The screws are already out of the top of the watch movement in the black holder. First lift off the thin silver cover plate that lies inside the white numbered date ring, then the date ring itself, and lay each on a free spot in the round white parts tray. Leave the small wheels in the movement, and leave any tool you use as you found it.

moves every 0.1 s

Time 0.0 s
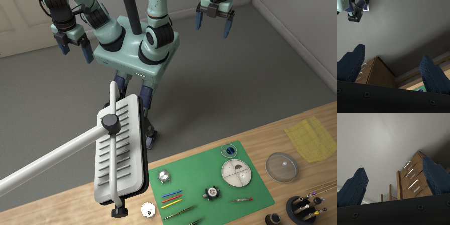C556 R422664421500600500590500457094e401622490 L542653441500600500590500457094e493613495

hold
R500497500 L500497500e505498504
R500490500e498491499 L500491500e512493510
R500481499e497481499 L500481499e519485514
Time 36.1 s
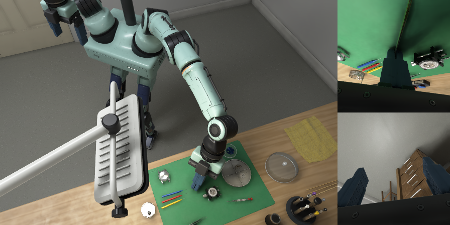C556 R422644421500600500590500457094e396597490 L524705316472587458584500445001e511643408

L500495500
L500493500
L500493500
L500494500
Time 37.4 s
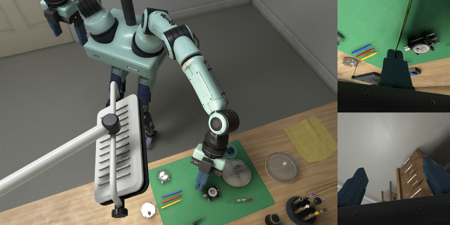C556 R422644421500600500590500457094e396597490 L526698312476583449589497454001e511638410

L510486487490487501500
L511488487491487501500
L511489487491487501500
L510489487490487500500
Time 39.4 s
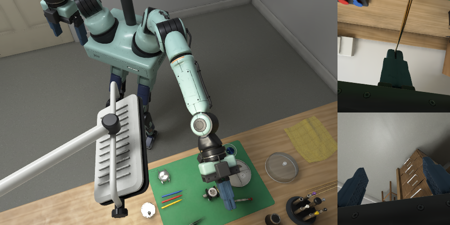C556 R422644421500600500590500457094e396597490 L545679292530541414595497531001e504633411

L507500494494492501500
L504506496
L502509498498498500500
L501507499
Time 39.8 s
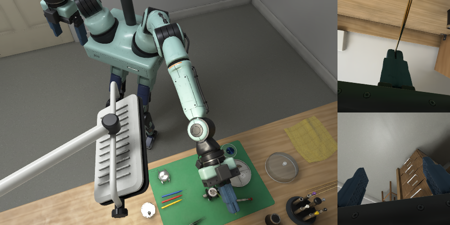C556 R422644421500600500590500457094e396597490 L546680290536536414592500538001e503636409

L500505500
hold
hold
hold
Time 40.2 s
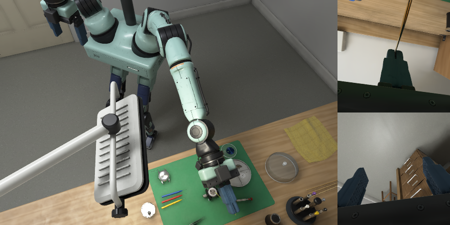C556 R422644421500600500590500457094e396597490 L546681290536536414592500538001e505637409

L500500500500500500506
hold
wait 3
L499501500500500500507
L498502500
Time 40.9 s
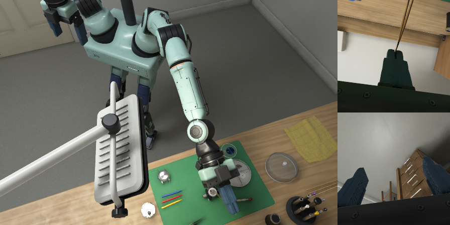C556 R422644421500600500590500457094e396597490 L546681290536536414592500538001e505637409

L498504500
L498504500
L499504500
L499503500
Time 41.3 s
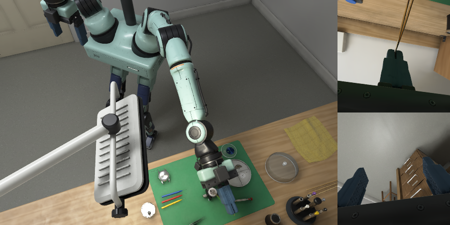C556 R422644421500600500590500457094e396597490 L546682290536536414592500538001e505637409

L500502501
L500502501
hold
hold
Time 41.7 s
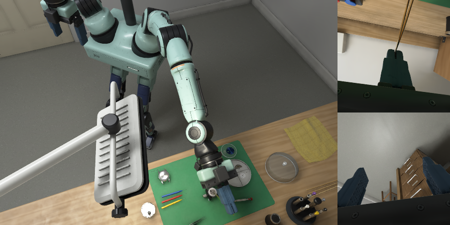C556 R422644421500600500590500457094e396597490 L546683291536536414592500538001e506637409

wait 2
L499500499
hold
L499501499
hold
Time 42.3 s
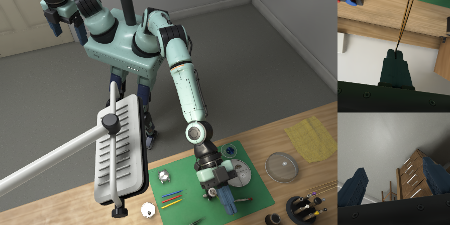C556 R422644421500600500590500457094e396597490 L545683290536536414592500538001e506637409

hold
hold
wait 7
L500500501
hold
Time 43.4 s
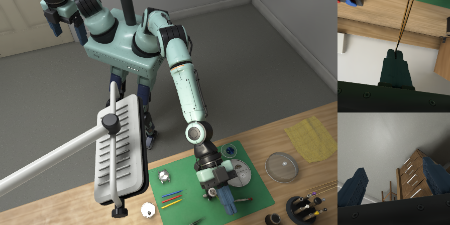C556 R422644421500600500590500457094e396597490 L545683290536536414592500538001e506637409

hold
L500501500
hold
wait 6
L500501501
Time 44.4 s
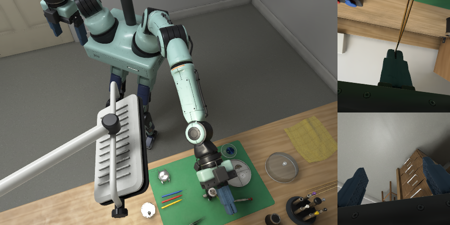C556 R422644421500600500590500457094e396597490 L546683291536536414592500538001e506637409

hold
hold
hold
hold
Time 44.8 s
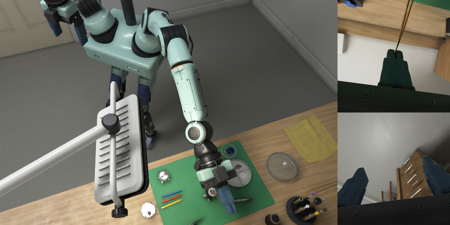C556 R422644421500600500590500457094e396597490 L545683291536536414592500538001e506637410

L500500499
hold
hold
hold
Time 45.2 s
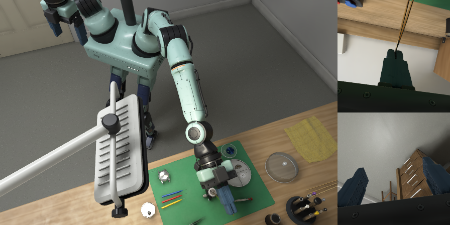C556 R422644421500600500590500457094e396597490 L546684291536536414592500538001e506637409

hold
hold
hold
L500500500500500500508
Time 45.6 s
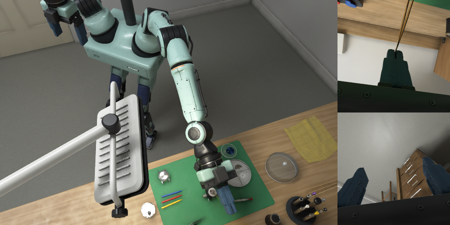C556 R422644421500600500590500457094e396597490 L545683291536536414592500538001e506637409

hold
hold
hold
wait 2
L501500500500500500509
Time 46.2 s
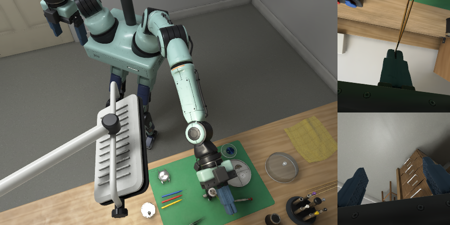C556 R422644421500600500590500457094e396597490 L545683291536536414592500538001e506637409

hold
hold
hold
hold
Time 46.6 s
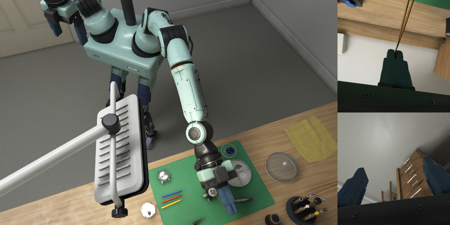C556 R422644421500600500590500457094e396597490 L546683291536536414592500538001e506637409

hold
hold
L500499500
hold
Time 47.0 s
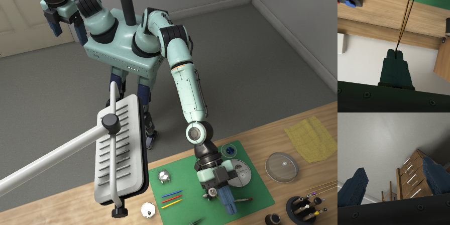C556 R422644421500600500590500457094e396597490 L546683291536536414592500538001e506637409

L499498500
hold
hold
hold
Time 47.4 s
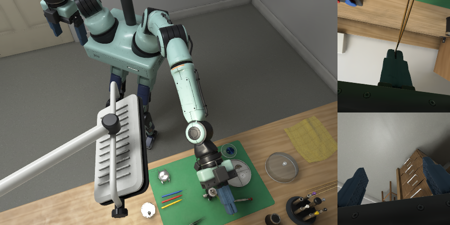C556 R422644421500600500590500457094e396597490 L546683291536536414592500538001e506637409

hold
hold
L500499499
L500498500
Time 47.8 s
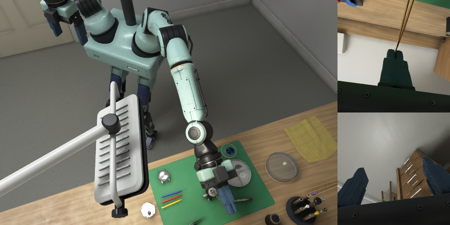C556 R422644421500600500590500457094e396597490 L546683291536536414592500538001e506637409

L501497500
L502496501
L505496503
L508496506
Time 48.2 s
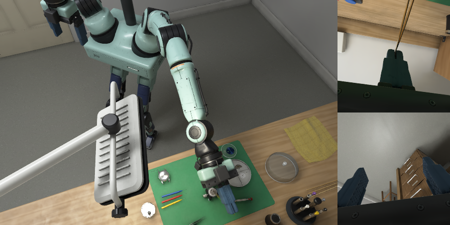C556 R422644421500600500590500457094e396597490 L546682291536536414592500538001e506636410

L512498509
L514499511
L516501513
L517503513
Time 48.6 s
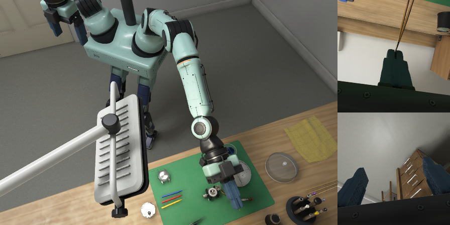C556 R422644421500600500590500457094e396597490 L550681294536536414592500539001e511634412

L518504514
L519506514
L517506513
L516507512
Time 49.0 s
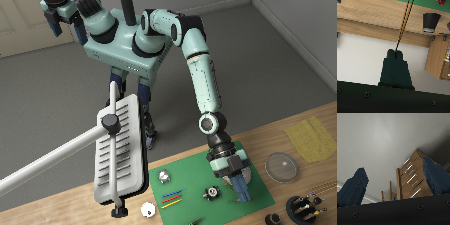C556 R422644421500600500590500457094e396597490 L557683299536536414592500539001e518632416

L512506509
L509507507
L505506504
L503505502
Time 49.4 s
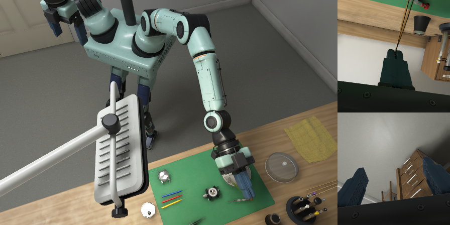C556 R422644421500600500590500457094e396597490 L560685302536536414592500539001e522632418

L501503501
hold
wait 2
L500501500
L500502500
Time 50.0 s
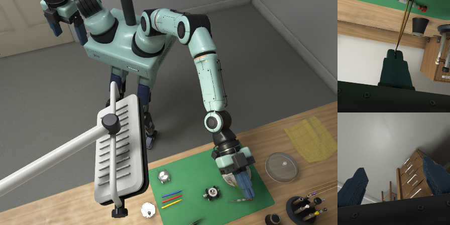C556 R422644421500600500590500457094e396597490 L561686302536536414592500538001e523633418

L500502501
L500502501
hold
L500501500
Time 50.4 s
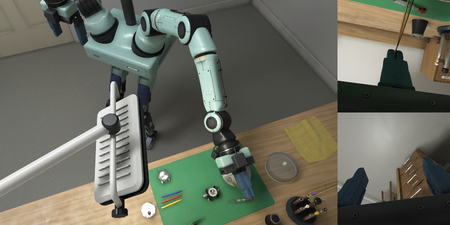C556 R422644421500600500590500457094e396597490 L561687302536536414592500538001e523633418

hold
hold
hold
L500500500500500500505
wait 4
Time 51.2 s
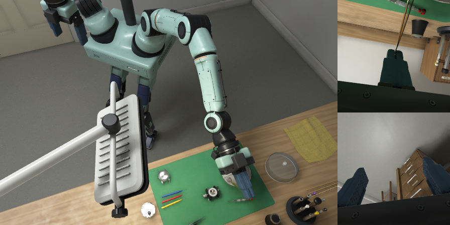C556 R422644421500600500590500457094e396597490 L561687302536536414592500538001e523633418

L500500500500500500490
hold
hold
L500499500
hold
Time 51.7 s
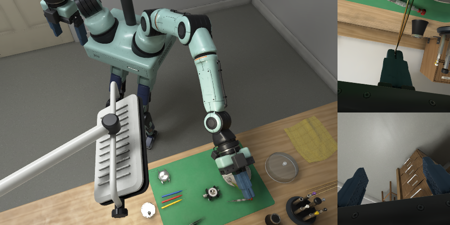C556 R422644421500600500590500457094e396597490 L561687302536536414592500538001e523633418

L500498500
L500498500
hold
hold
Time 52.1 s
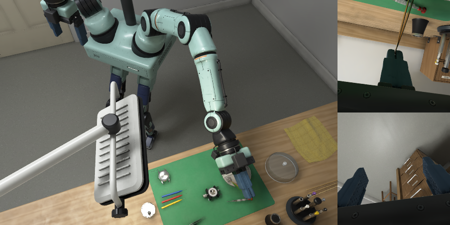C556 R422644421500600500590500457094e396597490 L561686302536536414592500538001e523633418

hold
L500501500
hold
L500502500
L500502500
hold
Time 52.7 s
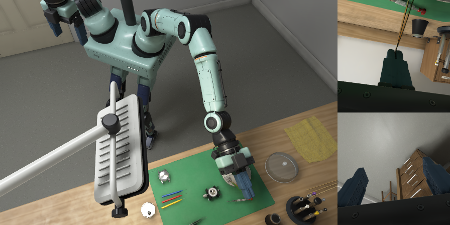C556 R422644421500600500590500457094e396597490 L561687302536536414592500538001e523633418

hold
hold
L500500500500500500509
hold
L500500500499500500500
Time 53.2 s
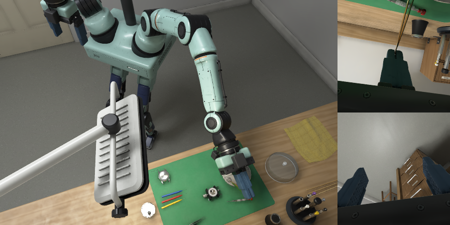C556 R422644421500600500590500457094e396597490 L561687302536536414592500538001e523633418

L500500500498500499500
L500500501496500498500
L500500500495500497500
L500500501494500497500
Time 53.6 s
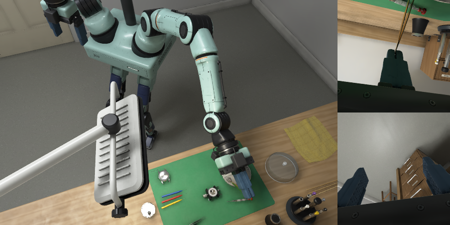C556 R422644421500600500590500457094e396597490 L561687302537532413592500539001e525634419

L499500500493500497500
L500500500493500497500e512508503
L499500500493500498500
L500500500494500498500
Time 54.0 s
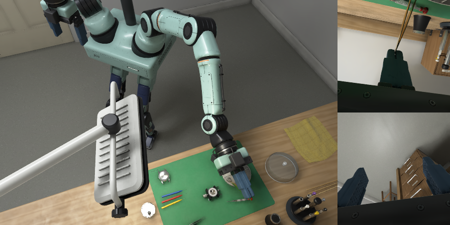C556 R422644421500600500590500457094e396597490 L560687302538524410592500539001e528636419

L500499500495500498500
hold
hold
hold
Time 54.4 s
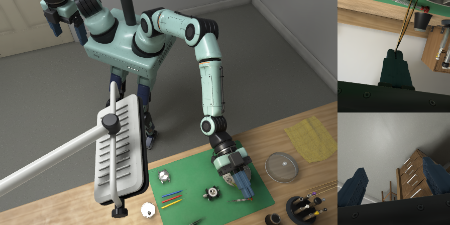C556 R422644421500600500590500457094e396597490 L561687302538519410592500539001e529637419

L500501501500500500490
hold
hold
hold
hold
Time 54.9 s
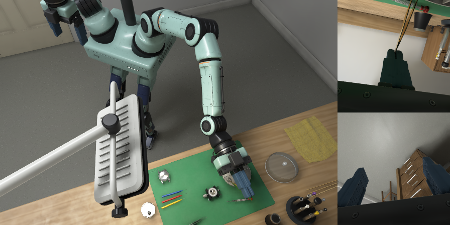C556 R422644421500600500590500457094e396597490 L561687302538519410592500539001e529637419

hold
L500500500
L500499500
hold
L499498500
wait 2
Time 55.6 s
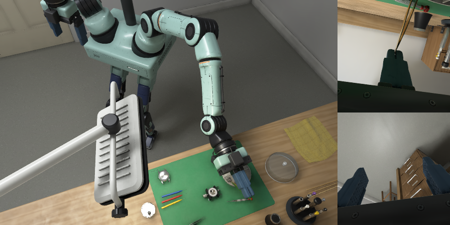C556 R422644421500600500590500457094e396597490 L560686302538519410592500539001e529637419

hold
L502499499
L504499498
L506499497
L508500497
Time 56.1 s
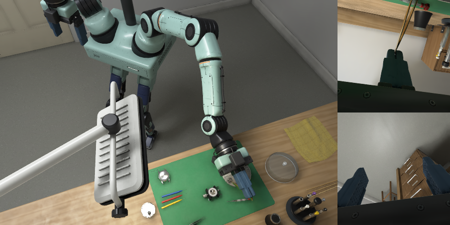C556 R422644421500600500590500457094e396597490 L561686302538519410592500539001e529637419

L510499496
L511500496
L510500496
L509500496
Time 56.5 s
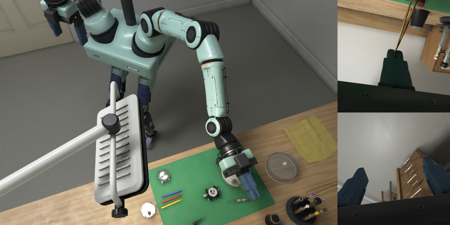C556 R422644421500600500590500457094e396597490 L565686301538519410592500539001e530639419

L507501497
L505501497
hold
hold
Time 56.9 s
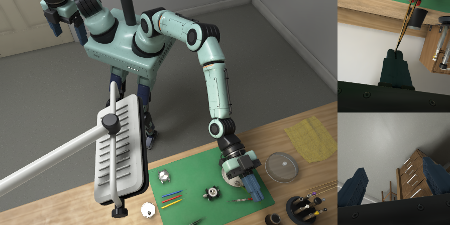C556 R422644421500600500590500457094e396597490 L567686300538519410592500539001e531641418

hold
L501500500
L501500499
L501500498
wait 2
